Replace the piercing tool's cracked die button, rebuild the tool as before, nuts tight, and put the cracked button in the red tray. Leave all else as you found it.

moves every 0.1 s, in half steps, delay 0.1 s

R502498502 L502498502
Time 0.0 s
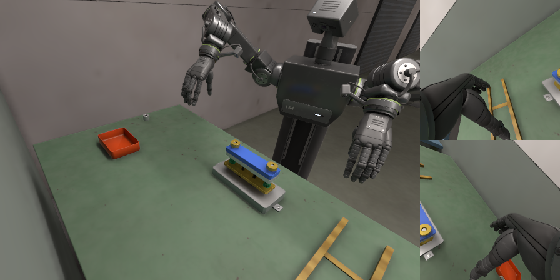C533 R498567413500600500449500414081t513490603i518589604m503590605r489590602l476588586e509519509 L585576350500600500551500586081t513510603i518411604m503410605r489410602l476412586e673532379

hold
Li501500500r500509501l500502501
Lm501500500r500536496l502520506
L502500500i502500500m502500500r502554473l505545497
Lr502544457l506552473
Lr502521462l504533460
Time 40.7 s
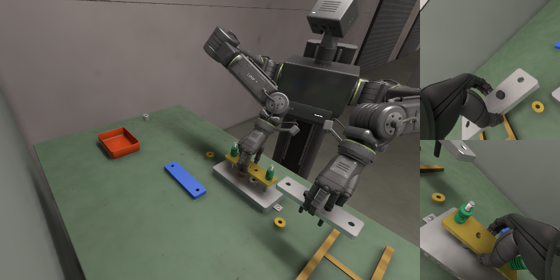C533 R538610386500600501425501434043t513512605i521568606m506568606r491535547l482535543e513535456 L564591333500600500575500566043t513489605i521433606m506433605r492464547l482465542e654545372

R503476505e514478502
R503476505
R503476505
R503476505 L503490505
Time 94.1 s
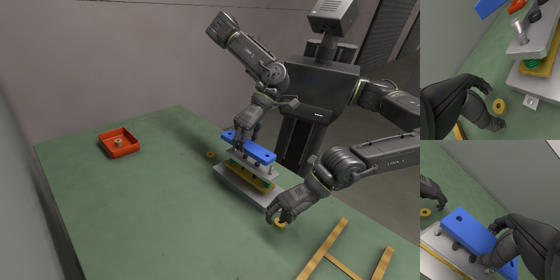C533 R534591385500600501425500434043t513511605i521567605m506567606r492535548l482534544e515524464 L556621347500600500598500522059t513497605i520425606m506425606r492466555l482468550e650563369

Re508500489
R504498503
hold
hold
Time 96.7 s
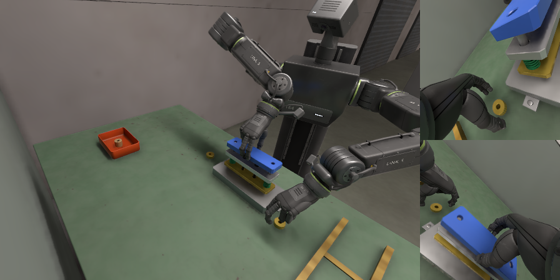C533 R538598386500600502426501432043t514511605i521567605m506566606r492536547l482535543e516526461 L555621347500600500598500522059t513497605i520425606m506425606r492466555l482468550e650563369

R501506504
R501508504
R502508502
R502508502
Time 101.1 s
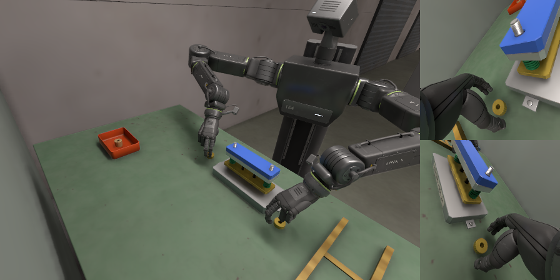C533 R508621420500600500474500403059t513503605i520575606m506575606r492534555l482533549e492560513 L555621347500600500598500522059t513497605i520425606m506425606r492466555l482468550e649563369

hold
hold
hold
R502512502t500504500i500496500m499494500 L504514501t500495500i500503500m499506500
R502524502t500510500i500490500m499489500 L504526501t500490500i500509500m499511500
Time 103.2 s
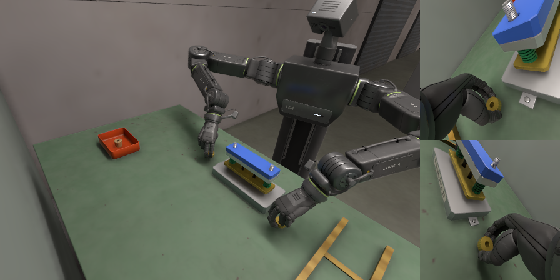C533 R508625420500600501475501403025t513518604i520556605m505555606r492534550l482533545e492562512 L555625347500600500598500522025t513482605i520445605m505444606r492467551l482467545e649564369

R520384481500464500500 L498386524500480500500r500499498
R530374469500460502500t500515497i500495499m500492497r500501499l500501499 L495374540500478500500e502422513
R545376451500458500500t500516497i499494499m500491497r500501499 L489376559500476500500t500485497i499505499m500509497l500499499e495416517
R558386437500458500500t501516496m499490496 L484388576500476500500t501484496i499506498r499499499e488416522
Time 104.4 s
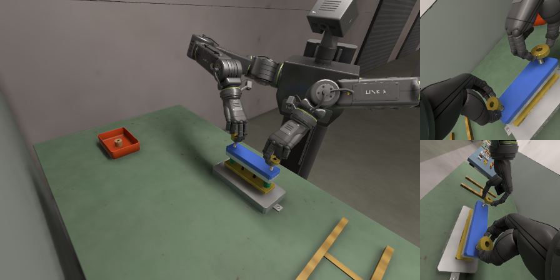C533 R527592399499600501532501405025t513518605i520555605m505555606r492536547l482535543e494547491 L550592372499600500586500552024t513481605i520445605m505444606r492464547l482465543e645538375

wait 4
R502500502 L502500498
R502500502500498500500
hold
hold
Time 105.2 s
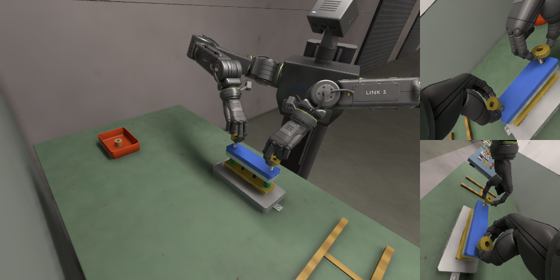C533 R526593399499600500532501405025t513518605i520555605m505555606r492536547l482535543e494547491 L550593372499600501586500552024t513481605i520445605m505444606r492464547l482465543e645539375

hold
R504498499 L502498502498500500500
R505500497 L500500502496500499500
R505506497498500500500 L500506502
R502512498 L502514502
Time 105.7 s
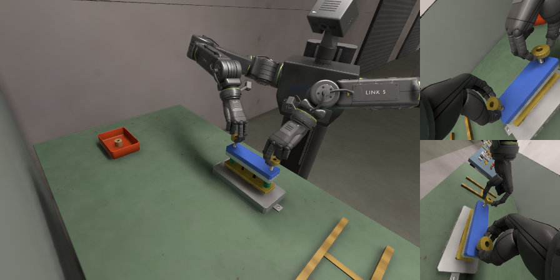C533 R527593399499600500532501405025t513518605i520555605m505555606r492536547l482535543e494547491 L550593372500600500586501552024t513481605i520445605m505444606r492464547l482465543e645539375

R502518500 L502520502
R502518500 L504520503
R504514501 L502514502
hold
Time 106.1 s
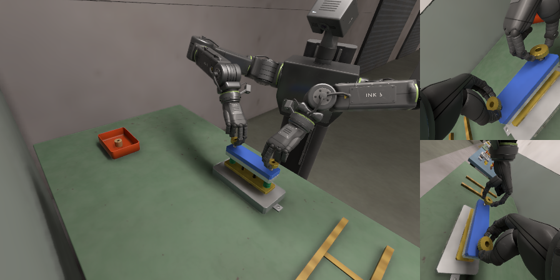C533 R527595398500600500532500405025t513518605i520555605m505555606r492536547l482535543e493548490 L550596372500600499586501552024t513481605i520445605m505444606r492464547l482465543e644540375

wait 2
Rt500508498i499497499m500495498 Lt500492498i499503499m500505498
Rt501500500i500500501m500499500 L504498501t501500500i500500501m500501500
Rt500499500i500501500m500501500 Lt500501500i500499500m500499500
Rt500499500i500502500m500502500 Lt500501500i500498500m500498500
Rt500498500m500502500 L502500502t500502500m500498500
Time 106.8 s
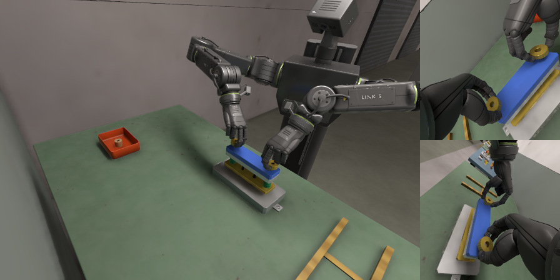C533 R527596398500600500532500405028t513516605i520557605m505557606r492536547l482535543e493548490 L550596372500600499586501552028t513483605i520443606m506442606r492464547l482465543e644540375

Rt500498500i500503500m500503500 Lt500503500i500497500m500498500
Rt500493500i500509500m500510500r500500502l500499502 Lt500507500i500491500m500491500r500500502l500502502
Rt500488500i500514500m500515499r500499503 L500500500t500512500i500486500m500486499r500501503l500501502
R506502489t500488500i500515500m500515499r500498504l500498505e505490483 L493502493502500500500t499512500i500485500m500485499r500502506l500502505e487500502
R512506478502500500500t500493500r500499505l500500503 L483504483t499508500r500501505l500501503
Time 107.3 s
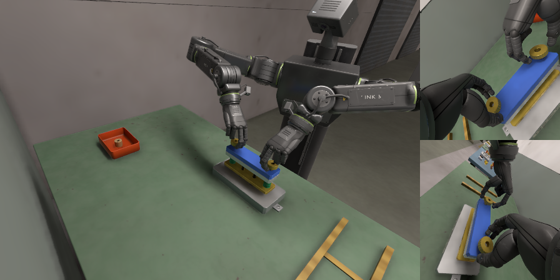C533 R527596398500600500532500405044t513510605i520565605m505566606r492535549l482534544e493548490 L549597372500600499586501552043t513490605i520434606m506434606r492465548l482466544e644540375

R532506471r500500503l500500503 L482504462m500496500r500500503
R548504470m501501500r500501503 L483504448r500500502l501500501
R544500459r500500502 L472502452r500500502l501500501
R525498450t500504500l501499502 L457500470t500496500
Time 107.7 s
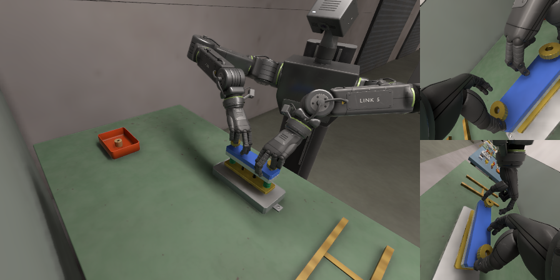C533 R530597394500600501532501405063t512499604i520575605m505575605r492534553l481534548e495546485 L546598367500600500586500552064t512501604i520424606m506424605r492466553l482467547e642542374

R489500449t499507500r500499501 L449500501t501493501r500500502l500500501
R460500464t496508500 L454500530t505492501r500500501l500500501
R445500498t492506500 L480500553t508493501l500500502e479486513
R450502532t490502500e487510536 L509500561500498500500t512497501
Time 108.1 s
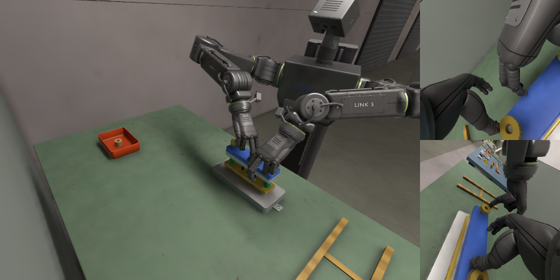C533 R532597386500600501532501405058t520505604i520575605m506575605r492534555l482533550e497546477 L540598364500600500586500551059t504496604i520424606m506424605r492466555l482467549e635544376

R478500557t492497500 L541500542t513505501
R511500561t496492500 L559502513t509512501
R544496536t500491500 L550500472t502514500
R558498502t503493500 L528500448t497512499
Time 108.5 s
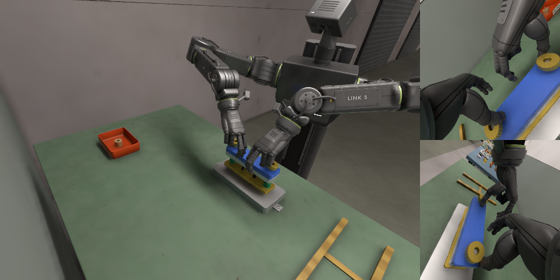C533 R526598393500600500532500405055t506508604i520575605m506575605r492534555l482533550e495547484 L542598371500600500586500552052t520489605i520424606m506424605r492466555l482467550e638541376

R548500468t505497500 L491502446t493508499
R524502447t507502501 L462502463t491500500
R487502447t504505501 L448500497t491492501
R456502462t500506501 L448502529t498489501e452496516
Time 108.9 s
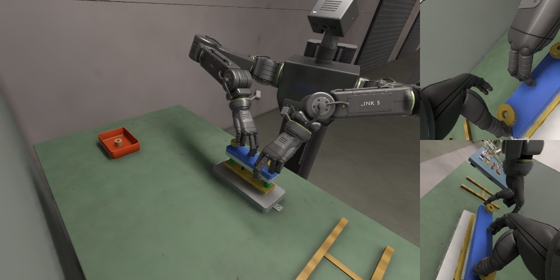C533 R534597391499600501532501405066t514497604i520575605m506575605r492534555l482533550e496546480 L545598364500600500585500552072t514509603i520424606m506424605r492466555l482467550e639544375

R443500498t495506501 L478500555t504490501e479484513
R447498533t491502500 L509500563t510493501e507478505
R478500557t491497499 L541500546t516499502
R511498563t495492499 L556502518t516511502
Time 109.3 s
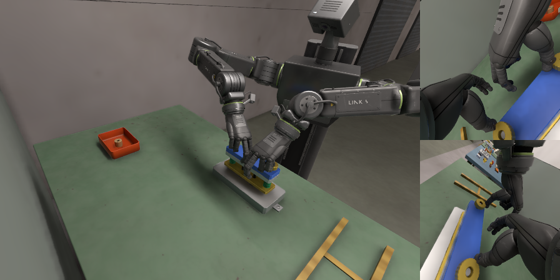C533 R528598385500600501532501405053t517510605i520575605m506575605r492534555l482533550e496548479 L539598366500600501586500551053t499489603i520424606m506424605r492466555l482467550e635542376

R544498540t500491499e499490516 L551504479t511521501
R560498505t503493499 L532504449t502523500
R549500466t504496500 L494504444t497518499
R524502445t504500500 L463504459
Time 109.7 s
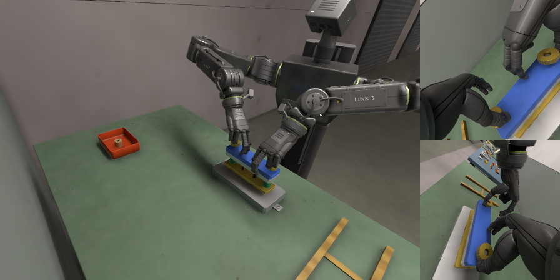C533 R530598395499600500532500405063t508500604i520575605m506575605r492534555l482533550e495547484 L545598369500600500586500552062t527498603i520424606m506424605r492466555l482467550e641542375

R484502444t502503500 L446502494t490498501
R453502459t499504500 L444500527t491488503e450496517
R434502494t496504500 L468502551t494479504
R433502533t492502500 L499502565t505478503
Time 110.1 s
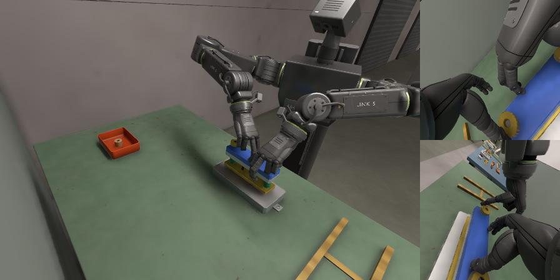C533 R534597387499600501532501405063t518499604i520575605m506575605r492534555l482533550e497547477 L543598364500600501586500552081t512518600i520424606m506424605r492466555l482467550e635544376

R464498577498500500500t493499500e481506572 L545496557t518482503
R501490598t496495500 L576492538t527491503
R520486579t500498500 L571492525t530499505
Rt501499500 Lt529501503
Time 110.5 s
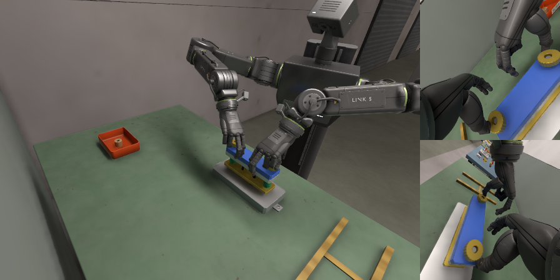C533 R524598393500600500532500405059t511504604i520575605m506575605r492534555l482533550e494548487 L545598370500600500586500551053t493489600i520424606m506424605r492466555l482467550e640540375

Rt502500500 L514500501t511503501
R498504498 Lt499506501
Lt493506501
hold
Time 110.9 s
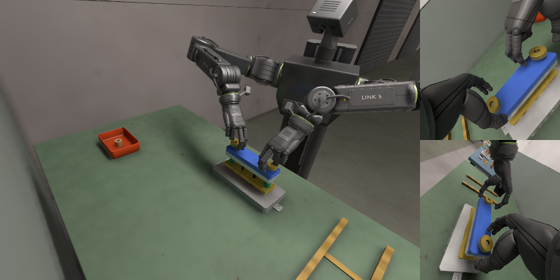C533 R526597399500600500532500405060t512503604i520575605m506575605r492534555l482533550e493548491 L550597372500600500586500552057t519494604i520424606m506424605r492466555l482467550e644540375

hold
L504496503
R504498503 L504496503
R504498501
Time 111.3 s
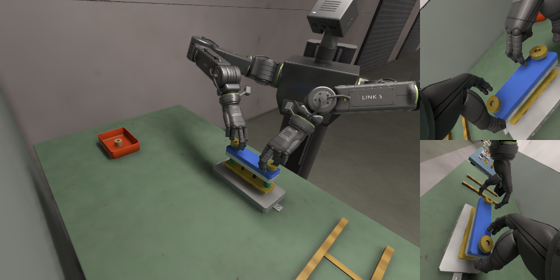C533 R527597399500600500532500405060t512503604i520575605m506575605r492534555l482533550e493548491 L550597372500600500585500552060t513497604i520424606m506424605r492466555l482467550e645540375

hold
R504496503
hold
hold
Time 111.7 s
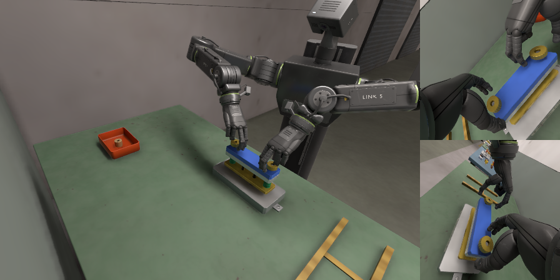C533 R527597399500600500532500405060t512503604i520575605m506575605r492534555l482533550e493548491 L550597372500600500585500552060t513497604i520424606m506424605r492466555l482467550e645540375

hold
R507504485 L498504498
R513508472 L492510488
R533510465 L484510463e482512499
R547506466 L476506441e476516498
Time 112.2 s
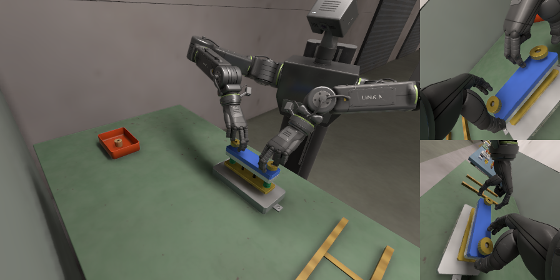C533 R527597397500600500532500405060t512503604i520575605m506575605r492534555l482533550e494548489 L550597372500600500585500552060t513497604i520424606m506424605r492466555l482467550e644540375

R544502459 L461500446e461514503
R525498450 L449498466
R491500450t498505501 L445498502
R460500462t496505501 L452500532t504495501
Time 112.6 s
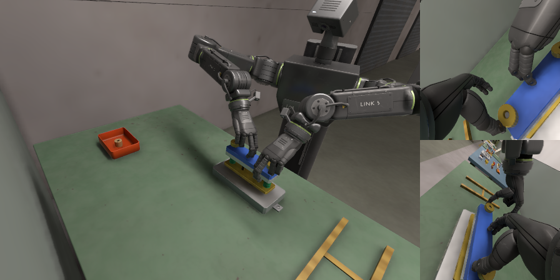C533 R534598391499600501532501405064t516499604i520575605m506575605r492534555l482533550e496546480 L544598364500600500585500552064t509501604i520424606m506424605r492466555l482467550e639542375

R445500498t493505500 L480500553t507496501
R448502531t490502500 L511500561t511499502
R478500557t492497499e485506550 L541502544t515505502
R511500561t496492499e490498543 L558502515t512514501
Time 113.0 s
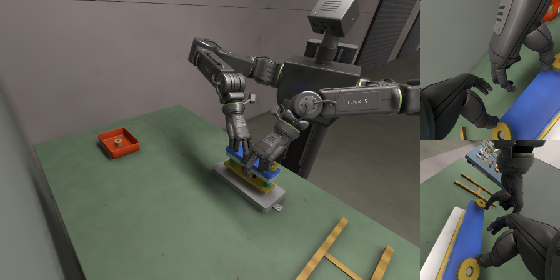C533 R527598386500600501532501405051t513512605i520575605m506575605r492534555l482533550e496548479 L539598368500600501586500552047t507484604i520424606m506424605r492466555l482467550e634542376

R546498539t500491499e499490516 L551502475t505518499
R560498505t503492500e507488485 L528500448t498514498
R548500468t506496501e514488456 L491502448t494509499
R524500447t507501501 L460500462t492502500
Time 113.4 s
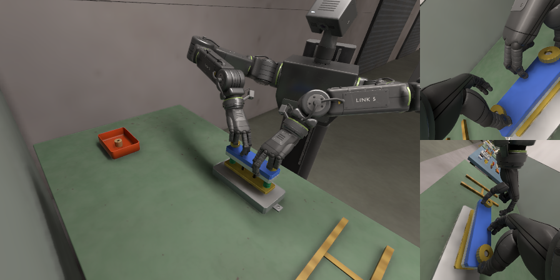C533 R531598395499600500532500405063t506500603i520575605m506575605r492534555l482533550e495547484 L546598368500600500585500552065t524502604i520424606m506424605r492466555l482467550e641541375

R486500445t504505501 L445500498t494495501
R454502459t500508501 L446500531t497489501
R436500497t495508500 L475500562t504489501e477484514
R436500537t491505500 L509498575t511492501e509474508
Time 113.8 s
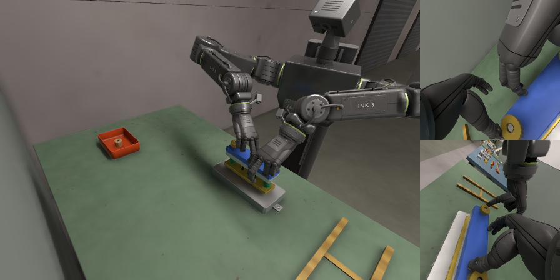C533 R533598386499600501532501405065t521497604i520575605m506575605r492534555l482533550e497547477 L541598363500600500586500552069t506506603i520424606m506424605r492466555l482467550e635544376

R466496575t489499499 L554496559t518498502e547472496
R503490596t493493500 L583492535e573480489
R523488575t497494500 L578494516t517523503
Rt501497500 L556498506t515538504
